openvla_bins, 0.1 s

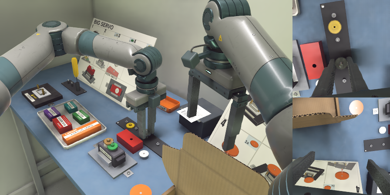R 150 71 621, 0 86 52, -45 -46 77, 128. L 1 116 873, 0 85 52, 74 -35 57, 28. Base. Camera 583, 0 -85 -52

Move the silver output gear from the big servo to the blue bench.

128 128 128 128 128 128 255 129 130 129 128 128 128 1 128 128 128
